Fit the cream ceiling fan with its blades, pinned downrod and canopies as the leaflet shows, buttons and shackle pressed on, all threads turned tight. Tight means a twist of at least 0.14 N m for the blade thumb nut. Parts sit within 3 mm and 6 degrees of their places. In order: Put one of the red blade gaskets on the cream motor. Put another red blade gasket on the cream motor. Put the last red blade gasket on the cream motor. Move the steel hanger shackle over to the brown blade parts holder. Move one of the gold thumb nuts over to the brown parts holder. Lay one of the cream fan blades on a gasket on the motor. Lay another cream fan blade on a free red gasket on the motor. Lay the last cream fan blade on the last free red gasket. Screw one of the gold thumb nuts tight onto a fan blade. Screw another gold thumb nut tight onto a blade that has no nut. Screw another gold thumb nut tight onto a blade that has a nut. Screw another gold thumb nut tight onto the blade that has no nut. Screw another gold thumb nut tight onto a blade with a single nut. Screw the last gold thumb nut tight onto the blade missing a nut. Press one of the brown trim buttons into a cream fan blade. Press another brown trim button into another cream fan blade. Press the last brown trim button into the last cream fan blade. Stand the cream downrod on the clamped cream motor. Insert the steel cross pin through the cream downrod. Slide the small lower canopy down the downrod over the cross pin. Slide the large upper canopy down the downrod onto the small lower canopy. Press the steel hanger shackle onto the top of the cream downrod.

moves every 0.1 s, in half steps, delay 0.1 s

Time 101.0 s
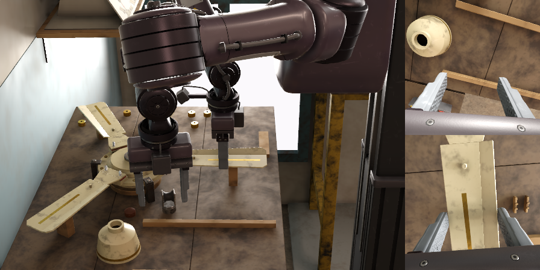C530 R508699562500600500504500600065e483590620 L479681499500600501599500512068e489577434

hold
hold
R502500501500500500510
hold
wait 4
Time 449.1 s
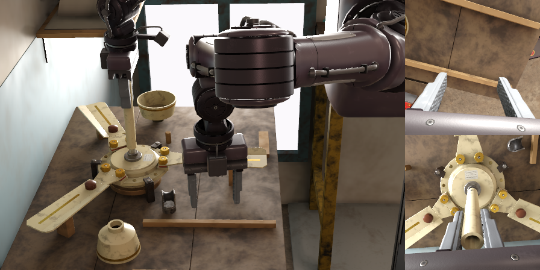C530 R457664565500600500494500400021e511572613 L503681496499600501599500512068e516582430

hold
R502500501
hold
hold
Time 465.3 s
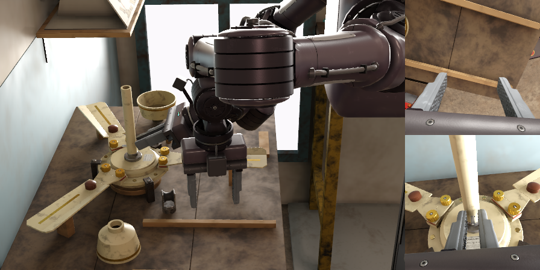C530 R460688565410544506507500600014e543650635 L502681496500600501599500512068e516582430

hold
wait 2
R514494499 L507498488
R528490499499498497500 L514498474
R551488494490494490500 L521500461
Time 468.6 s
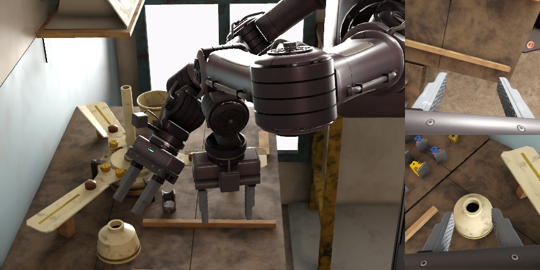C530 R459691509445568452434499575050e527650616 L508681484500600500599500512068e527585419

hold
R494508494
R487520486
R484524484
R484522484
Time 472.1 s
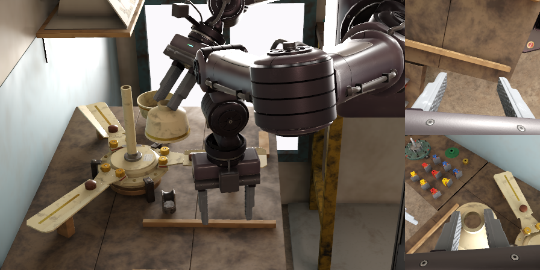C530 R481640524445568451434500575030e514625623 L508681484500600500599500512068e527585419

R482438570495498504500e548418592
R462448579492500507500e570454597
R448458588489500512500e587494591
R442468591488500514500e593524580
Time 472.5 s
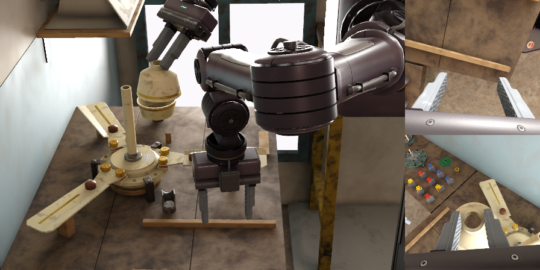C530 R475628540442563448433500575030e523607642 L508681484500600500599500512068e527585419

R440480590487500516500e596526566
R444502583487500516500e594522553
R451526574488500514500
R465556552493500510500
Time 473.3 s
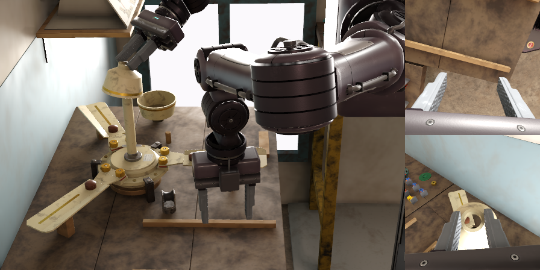C530 R457643566434547441433500574030e555615661 L508681485500600500599500512068e527585419

R504532497
R503514499
hold
R503498499
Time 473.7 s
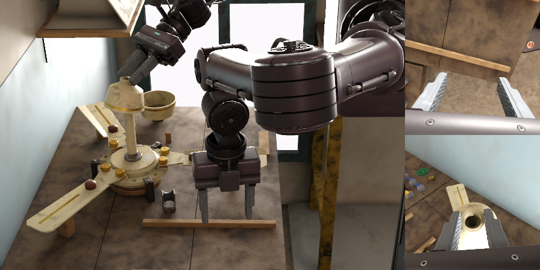C530 R457649566434547441433499574030e556618661 L508681485500600500599500512068e527585419

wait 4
R504496497
hold
hold
hold
R501500498
R501504498
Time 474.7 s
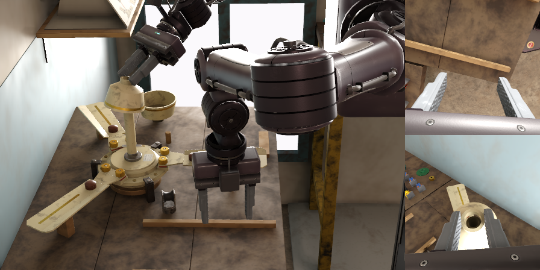C530 R457649565434547441433499574030e556618661 L508681485500600500599500512068e527585419

R502508501
R502506501
R501502498
R500500496498500499500
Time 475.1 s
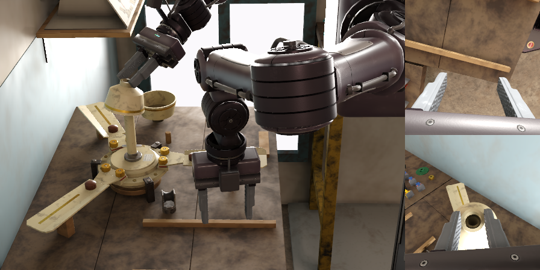C530 R457651565434547441433499574030e556618660 L508681485500600500599500512068e527585419

R498500495
R496500495501500498500
R497500496506502494500
R499500497510500490500
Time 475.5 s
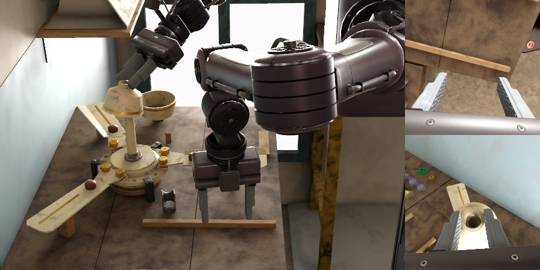C530 R456651564435547441433500574030e554619660 L508681485500600500599500512068e527585419

R501502498514500487500
R503506499516500484500
R503508499517500482500
R503508499513500484500
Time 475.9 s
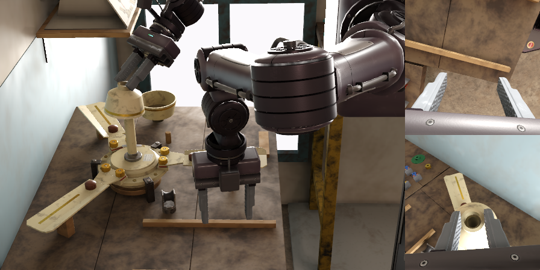C530 R456652564440560446433500575030e547619657 L508681485500600500599500512068e527585419

R504506500510500490500
hold
hold
hold
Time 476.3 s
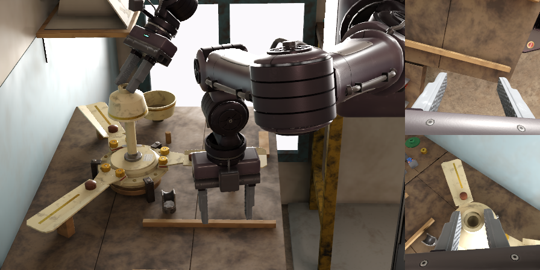C530 R456654564445568451433500575030e541618654 L508681485500600500599500512068e527585419

hold
R502510501
R502522501
R502534501
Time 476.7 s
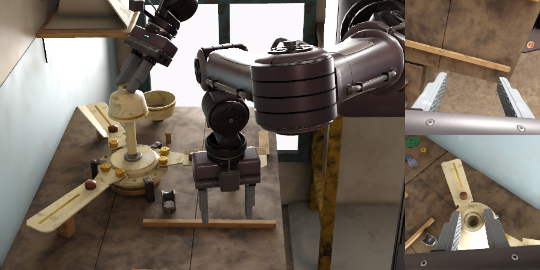C530 R456655564445568451433500575030e542619654 L508681485500600500599500512068e527585419

R503544499
R503552499
R502554501
R502554501
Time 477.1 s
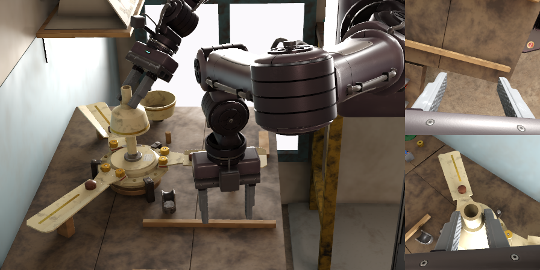C530 R456664564445568451433500574030e543622654 L508681485500600500599500512068e527585419

R503554499
R503552499
R503546499
R503536499
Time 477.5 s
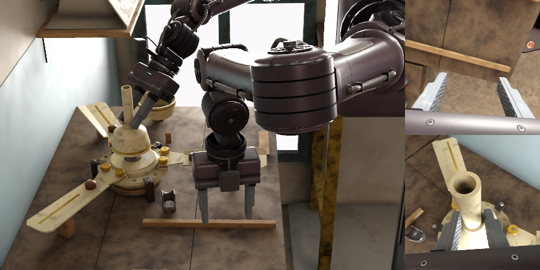C530 R456675564445568451433500575030e545626653 L508681485500600500599500512068e527585419

R502522501
R504512502
hold
hold
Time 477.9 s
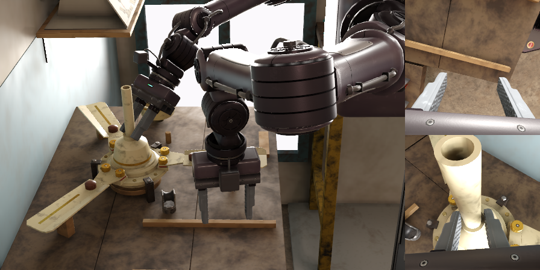C530 R456683564445568451433500575030e546628653 L508681485500600500599500512068e527585419

R503500499501500498512
hold
R502500501500500500500
hold
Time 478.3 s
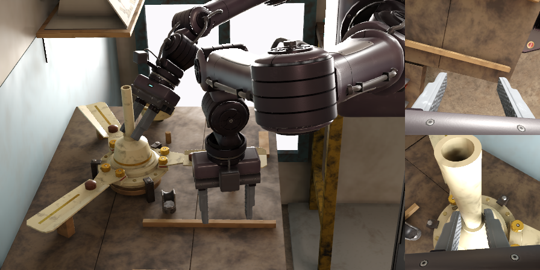C530 R456683564446568451433500575034e546628653 L508681485500600500599500512068e527585419

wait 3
R503498499
hold
hold
R510488507
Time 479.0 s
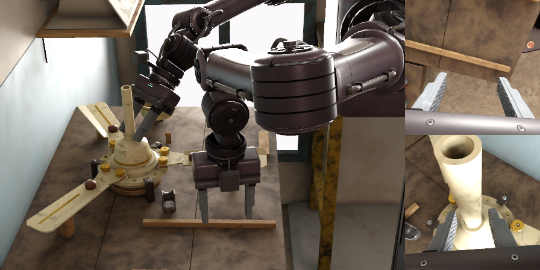C530 R456683564446568451433500575042e546628653 L508681485500600500599500512068e527585419

R518478517
R533468532505504496500
R548466549510508490540
R556476564522516480540
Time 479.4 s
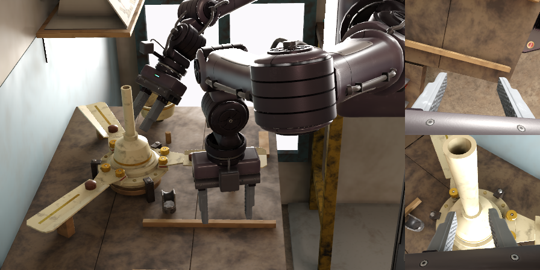C530 R461678569446571454435500576042e549625656 L508681485500600500599500512068e527585419

R557496576532526470540
R554520586537538465540e463484489
R550538593537550465540e450484482
R542544598523560474540e473474495
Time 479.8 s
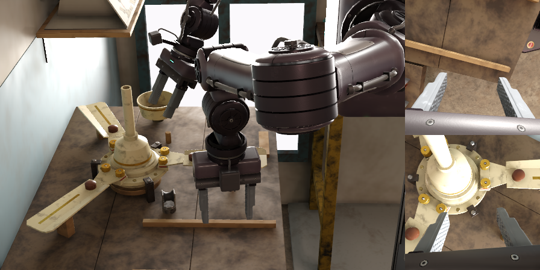C530 R472678584455587479450495586063e548618658 L508681485500600500599500512068e527585419

R537544604507570483532e509476509
R528540608493576492500e539484521
R511532606485578499500
R490520606486574501500
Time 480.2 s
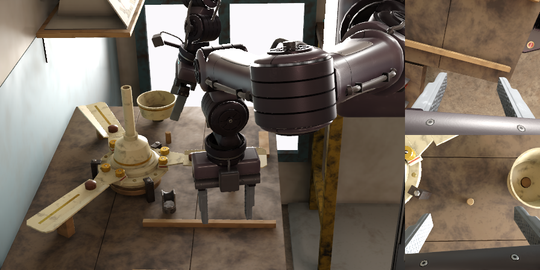C530 R480689610466594507506495600109e550613660 L508681485500600500599500512068e527585419

R474510598493566501500
R469506579497552501500
R469506558502536501500
R478508536502520501500
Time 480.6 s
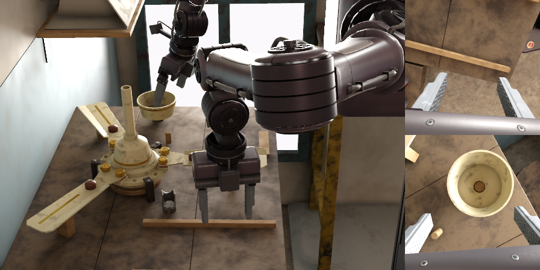C530 R474691630470594516550501587109e554613661 L508681485500600500599500512068e527585419

R488508518502508501500
R496504507
hold
R503498499500500500500
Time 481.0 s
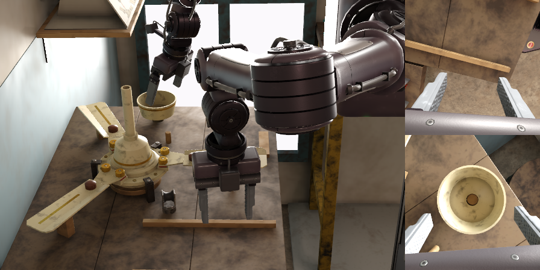C530 R471693634471594519555500584109e552614660 L508681485500600500599500512068e527585419

hold
R500500500
R494510503
R487522507
R484526509
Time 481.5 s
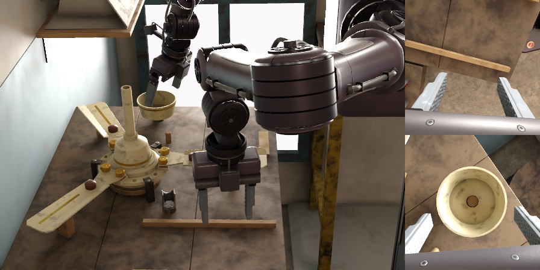C530 R470695635472594519555500583109e552614660 L508681485500600500599500512068e527585419

R483524511
R485522510
R489520508
R495510504
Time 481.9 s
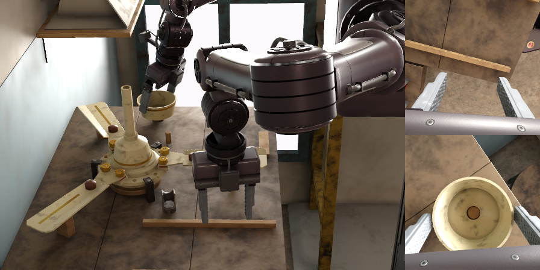C530 R466701637472594519555500583109e550616659 L508681485500600500599500512068e527585419

R499502502
hold
R503498499500500500481
hold
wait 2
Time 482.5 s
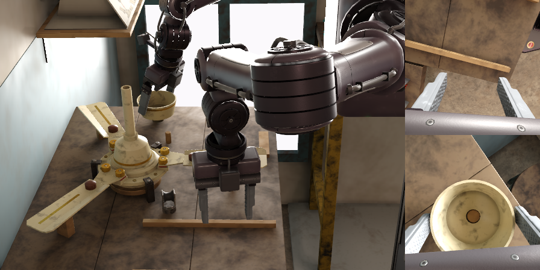C530 R465702638472594519555500584109e549617658 L508681485500600500599500512068e527585419

hold
hold
hold
hold
R502486496
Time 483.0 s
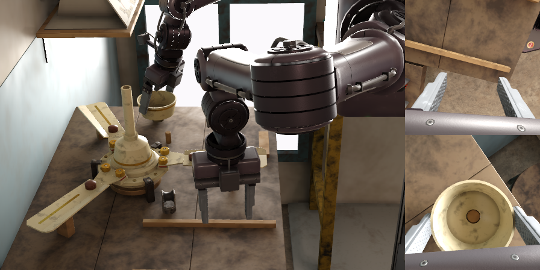C530 R465702638472594519555500584102e549617658 L508681485500600500599500512068e527585419

R505472496
R515464490501500503500
R528464481
R545472472504500505500
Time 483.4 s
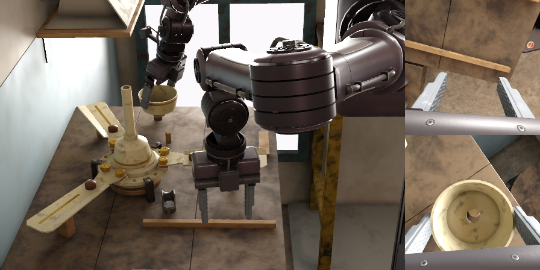C530 R467696636471594519555500584102e550616659 L508681485500600500599500512068e527585419

R555482457505500507500
R553480440505500507500
R540470431503500506500e481500492
R518462437504500505500e461496488
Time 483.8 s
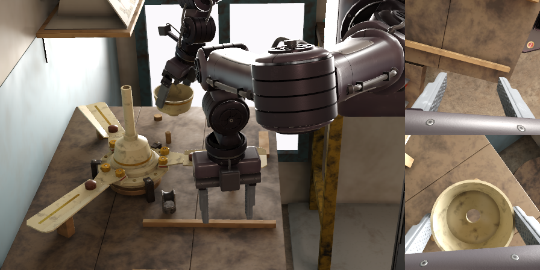C530 R478691626466591522555500584102e554614661 L508681485500600500599500512068e527585419

R501458448503500504500e450486482
R494458451501500503500e443466478
R492456452503500504500e437442477
R489450453e435422469
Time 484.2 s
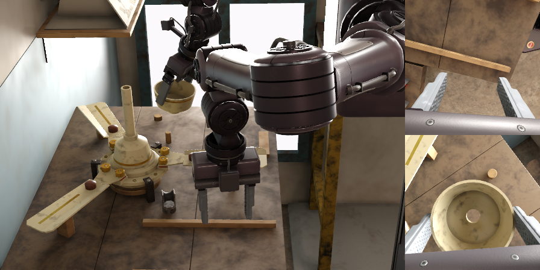C530 R479683615463590523555501584102e545610658 L508681485500600500599500512068e527585419

R486446454502500501500e439416462 Le497502501
R482440449503500504500e442416455
R476430439503500504500e440408438
R472418430503500504500e446394423
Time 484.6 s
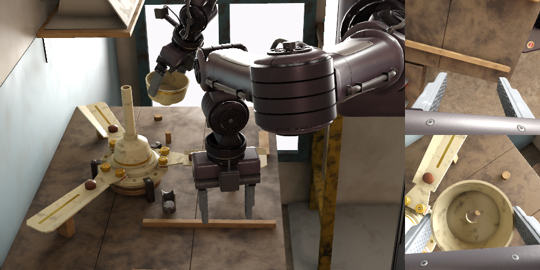C530 R475672604461589525555500584102e532592650 L508681485500600500599500512068e527585419

R469412426504500505500e459386412
R470412425503500506500e476384405 Le498494504
R469412422503500506500e493388399
R471414423503500506500e508396393
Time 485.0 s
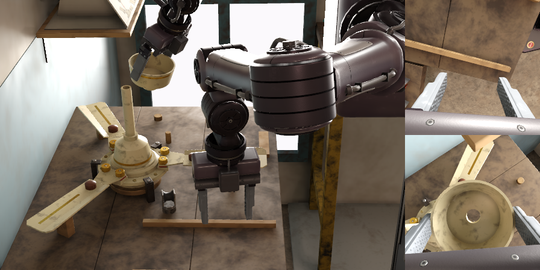C530 R467651586458586528555500583102e523567632 L508681484500600500599500512068e527585419

R475420425503498506500e518410391
R477432429503498506500e524428397
R481454438503500506500e515456413
R486480451502500505500e500486436
